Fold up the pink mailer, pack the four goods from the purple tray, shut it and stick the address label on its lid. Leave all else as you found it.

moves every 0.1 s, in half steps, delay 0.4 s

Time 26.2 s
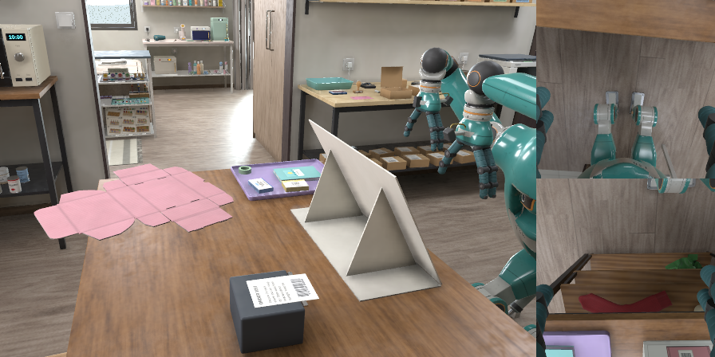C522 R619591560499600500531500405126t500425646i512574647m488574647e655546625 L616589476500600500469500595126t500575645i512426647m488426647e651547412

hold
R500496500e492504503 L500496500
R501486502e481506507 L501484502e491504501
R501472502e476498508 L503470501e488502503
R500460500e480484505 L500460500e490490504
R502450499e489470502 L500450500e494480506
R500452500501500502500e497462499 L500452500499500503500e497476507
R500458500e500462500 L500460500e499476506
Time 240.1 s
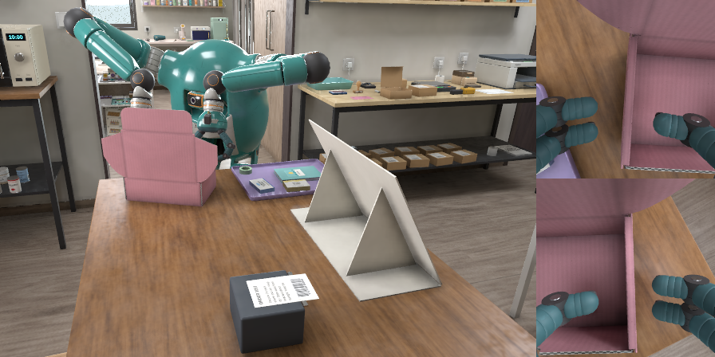C522 R402607553494592462401499514042t500470629i512529631m488529630e351514608 L460606545495593463401499513043t500530629i512470630m488470630e536540574

hold
hold
L500500500
hold
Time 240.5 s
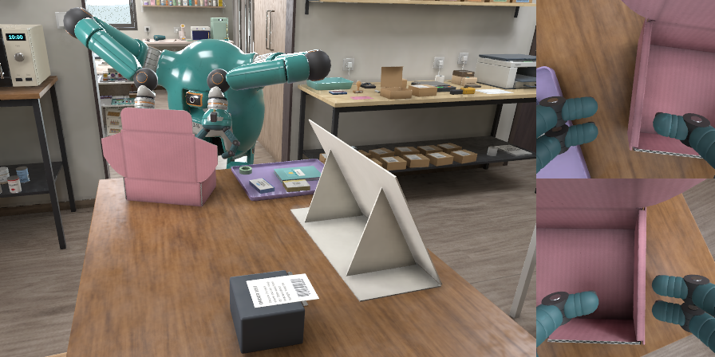C522 R405607554496592462400499509042t500470629i512529631m488529630e352514606 L462605549496593462400500508043t500530629i512470630m488470630e538540580

hold
hold
Lm500500501
Lt500508505i500493505m500493505
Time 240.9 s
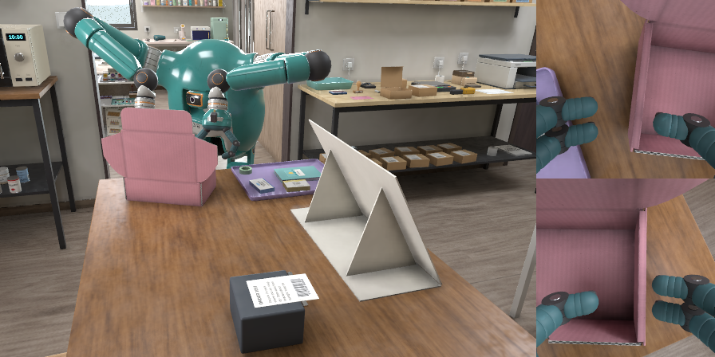C522 R405607554496592462400499510042t500470629i512529631m488529630e352514606 L462605549496593463400500509043t500530629i512470630m488470630e538540580

Lt500530511i500470512m500470512
Lt500554505i500444506m500444506
Lt500559493i500441495m500441495
Lt500544486i500455486m500455486
Lt500523487
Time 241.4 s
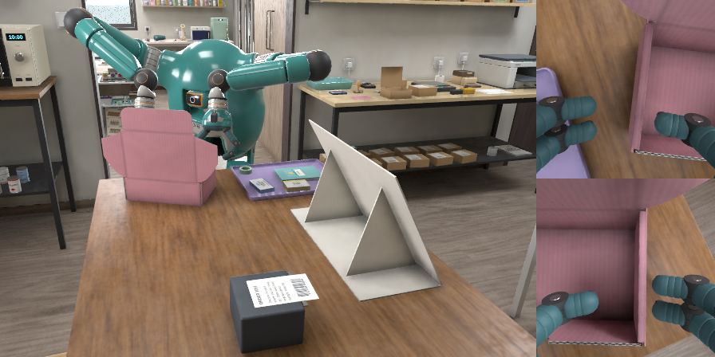C522 R405607554496592462400499510042t500470629i512529631m488529630e352514606 L463605549496593463400499509050t500534632i512467633m488467633e538540580

Lt500509494i500490494m500490494
hold
R497498502 L503500501500498500500t500497503i500505503m500505503
R478486521506502499500 L522500512503482505500t500488510i500513508m500513508
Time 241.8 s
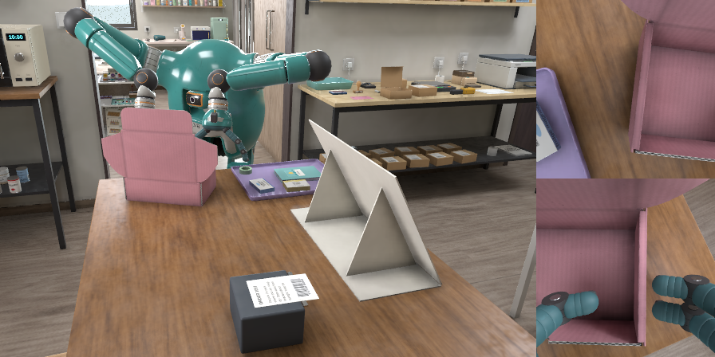C522 R405607554496592462400499510042t500470629i512529631m488529630e352514606 L463605549496593463400499509126t500596629i512404633m488404632e538540580

R455470542513504499500 L545500524509464511500t500488510i500513508
R445462553515504498500 L558500530512454512500t500489509i500512508m500512508
R445462555517504497500 L561500530512452512500t500490508i500512508m500510507
R444462554518504498500 L559500531510452513500t500490507i500512507m500513508
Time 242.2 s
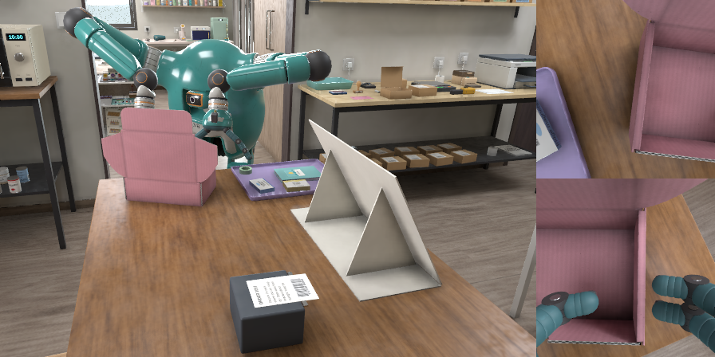C522 R405607554496592462400499510042t500470629i512529631m488529630e351514606 L463605549497593463400499508126t500601626i512399630m488399629e538540580

R444462554518504498500e441510557 L558500530510454513500t500488508i500512507m500513508
R444462554518504498500 L558498530512454512500t500488505i500511504m500512505
R443466552518504498500 L558498530513452513500t500493502i500498499m500499500
R466478533512502500500 L560500529512452512500t500497501i500502501m500503501e548486550
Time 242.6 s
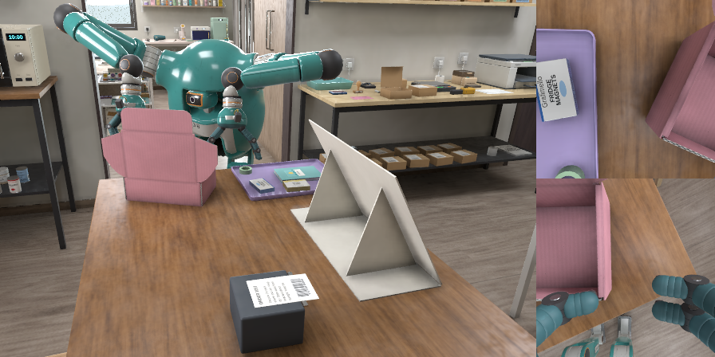C522 R394600565497596472401500513042t500470629i512529631m488529630e339511617 L474605555499595469403491476126t500587638i512415640m488414639e548540586

R488492512 L560502529511452510500t500505499i500503501m500504501e540484550
L560500529510452508500t500501501m500504502
L560500529510452505500t500497501m500504501
L558500530510452505500t500494502i500504501m500504501
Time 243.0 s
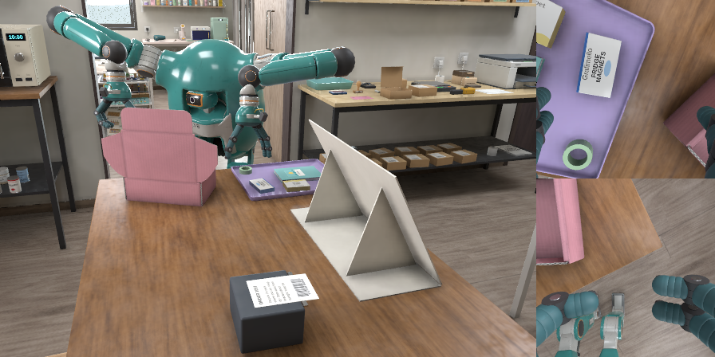C522 R381592577498599484401500516042t500470629i512529631m488529630e327513630 L487605562499597476419485443126t500574645i512427646m488426646e559539595

L558500530510452505500t500489503i500508502m500509502
L558500530509452504500t500499500i500501500m500499500
L561500530511450503500t500495501i500504501m500503501
L561500530511450503500t500503498i500496499m500496499
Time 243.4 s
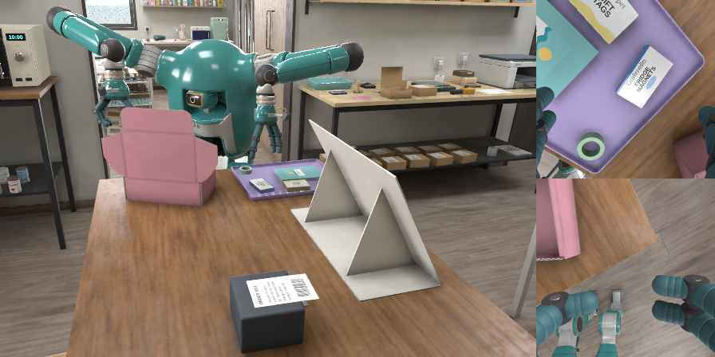C522 R380591578498599486401500516042t500470629i512529631m488529630e326513632 L502605569500599484450487414126t500574646i512429647m488429647e568536607

L560500529509452504500m500498499
L558500530509452504500
L557500528511452503500
L537500517508470502500
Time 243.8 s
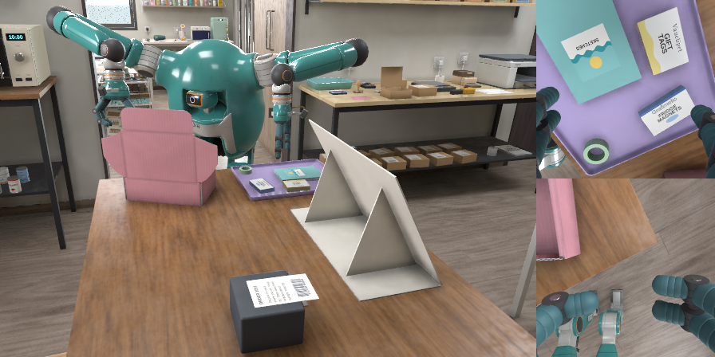C522 R380591578497599486401500516042t500470629i512529631m488529630e326513632 L515605576501600492486492401118t500568647i512434648m488433648e575534620

L513500506503490501500
hold
hold
hold
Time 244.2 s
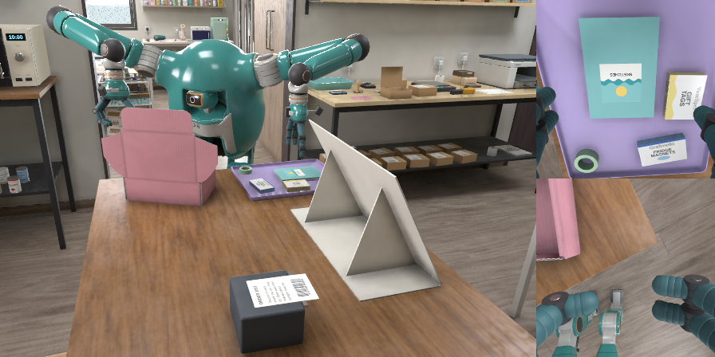C522 R380591578497599486401500516042t500470629i512529631m488529630e326513632 L527605583500600500521500402123t500571646i512430647m488430647e578531634

hold
hold
L500498500
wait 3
L508536502500498500500
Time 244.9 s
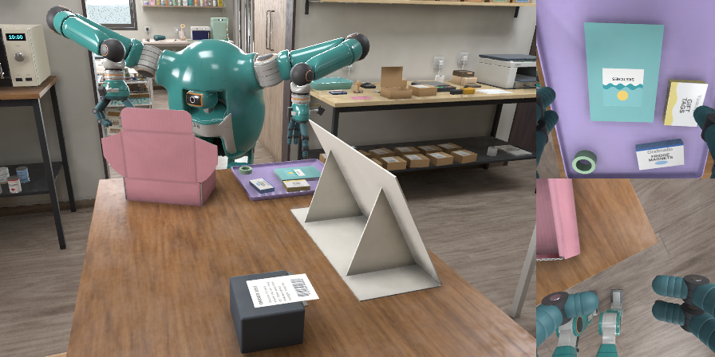C522 R380591578497599486401500516042t500470629i512529631m488529630e326513632 L528605583500600500523500403123t500571646i512430647m488430647e579530635

L516572507
R502500499 L518580510500498500500
L514570508
L507556503
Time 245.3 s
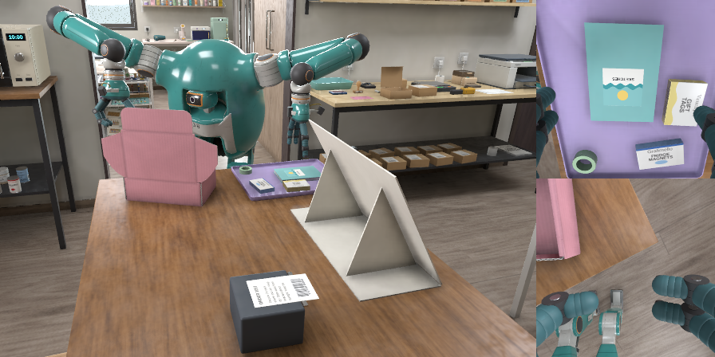C522 R380591578497599486401500516042t500470629i512529631m488529630e326513632 L528606583500600500523500403123t500571646i512430647m488430647e579530635

L501544502
L500534500
L500526500
L500514500
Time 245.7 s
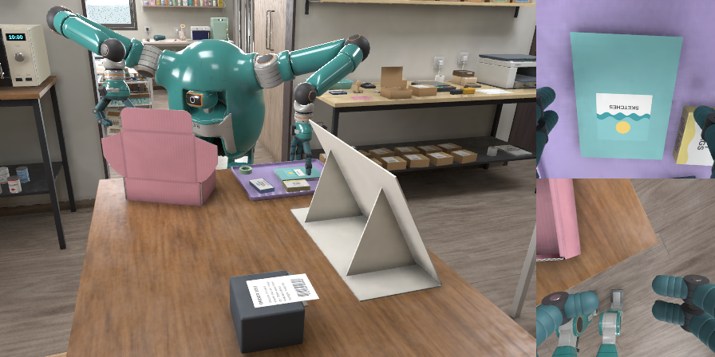C522 R380591578497599486401500516042t500470629i512529631m488529630e326513632 L531622584500600500524500403123t500571646i512430647m488430647e579532633

hold
hold
L501502502t500494500i500505500m500505500
L501498502
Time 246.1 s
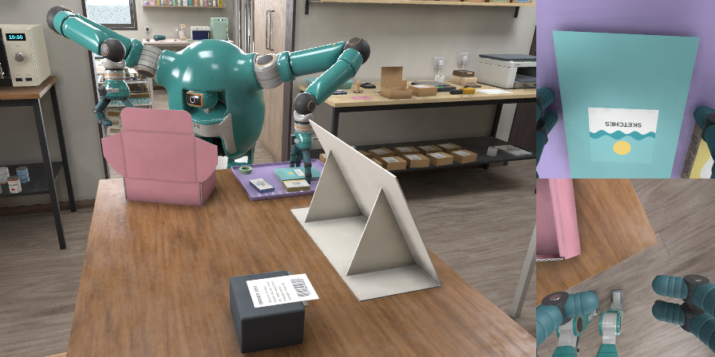C522 R380591578497599486401500516042t500470629i512529631m488529630e326513632 L531629584500600500524500403124t500571646i512430647m488430647e578534630

Li500505500
Lt500497500i500505500m500505500
Lt500498500i500505500m500505500
Lt500498500i500505500m500505500
Lt500498500i500505500m500505500
Lt500497500i500505500m500505500
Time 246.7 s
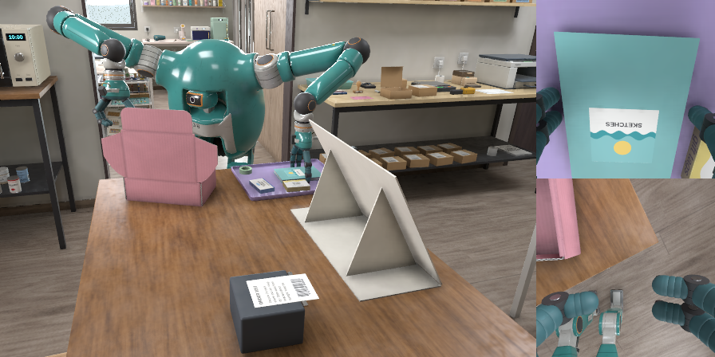C522 R380591578497599486401500516042t500470629i512529631m488529630e326513632 L532629584500600500524500403115t500566645i512434647m488434647e578534630

Lt500497500i500505500m500505500
Lt500497500i500501500m500505500
Lt500497500i500499500m500506500
Lt500502500m500501500
Lt500494501i500508501m500506501
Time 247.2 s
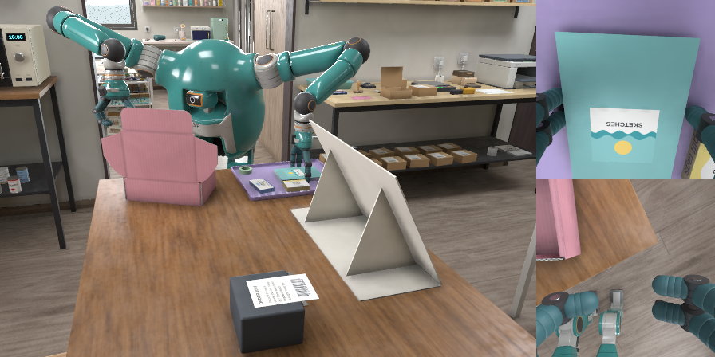C522 R380591578497599486401500516042t500470629i512529631m488529630e326513632 L532629584500600500524500403106t500563646i512440646m488439646e578534630

Lt500485501i500514501m500512501
Lt500477501i500519501m500518501
hold
Lt500478500i500519500m500519500
hold
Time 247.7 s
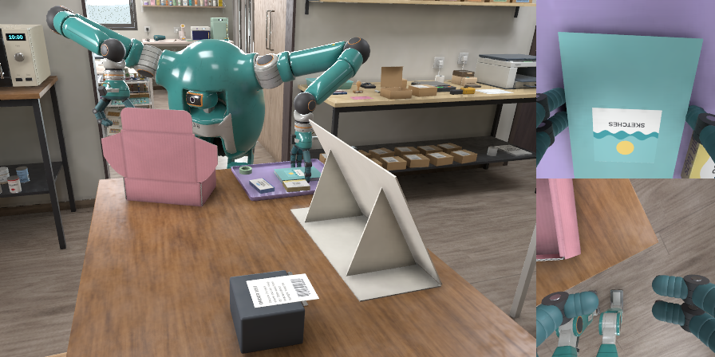C522 R380591578497599486401500516042t500470629i512529631m488529630e326513632 L532629584500600500524500403102t500561646i512441646m488443646e578534630

hold
Li500518501m500518501
hold
L500496500
L500472500
L500444500
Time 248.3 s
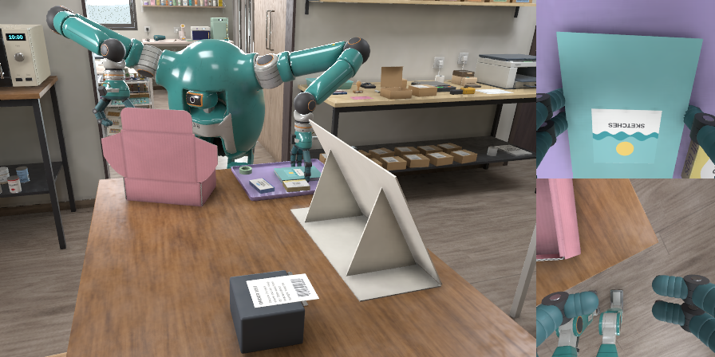C522 R380591578497599486401500516042t500470629i512529631m488529630e326513632 L532629584500600500524500403097t500559646i512445646m488445646e578534630

L499422498
L498410497e505490535
L492408491500502500500
L482418478500504500500
L464446454502510499500
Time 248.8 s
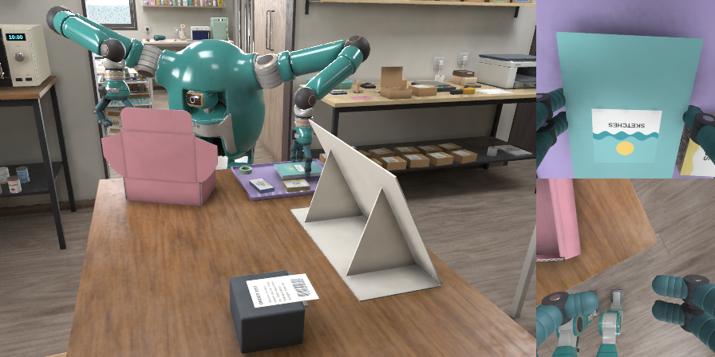C522 R380591578497599486401500516042t500470629i512529631m488529630e326513632 L532623584500600500524500403097t500559646i512445646m488445646e579532633

L445474433500518500500
L435492422500520500500
L434498421500520500500
L434500423500520500500e453514405
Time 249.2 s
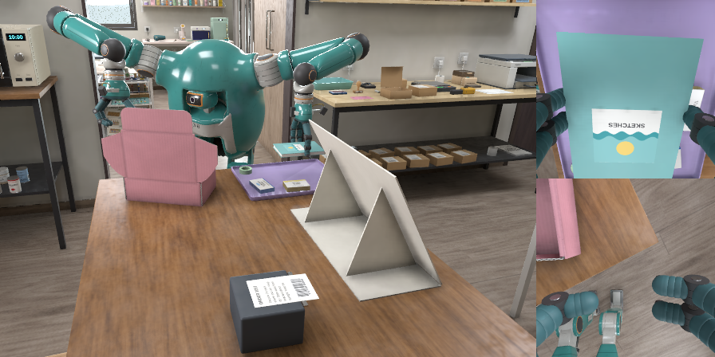C522 R380591578497599486401500516042t500470629i512529631m488529630e326513632 L530603582500600499523499403097t500559645i512445646m488445646e579530637

L434500423500520500500
L435498422498520501500
L434500421498520501500
L433500422498520501500
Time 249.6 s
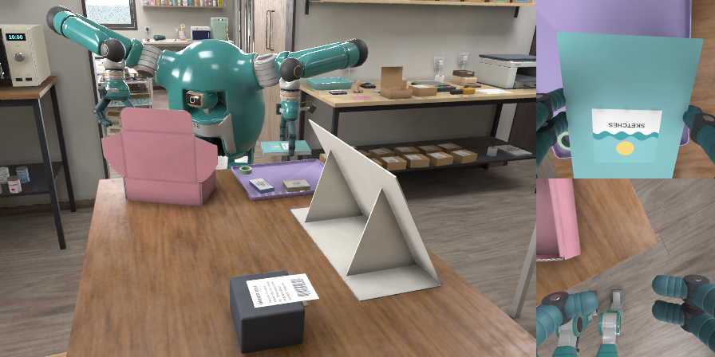C522 R380591578497599486401500516042t500470629i512529631m488529630e326513632 L517600566500600500509500400097t500559645i512445646m488445646e573534615

L437500428498520501500
L463500455497512499500
L489498486
hold
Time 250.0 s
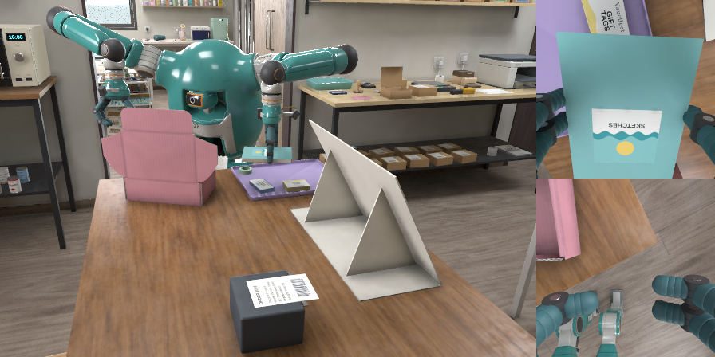C522 R380591578497599486401500516042t500470629i512529631m488529630e326513632 L502600549500600501493501400097t500559645i512445646m488445646e560538597

hold
L456502508
L412506514e450498465
L394506519e435500460
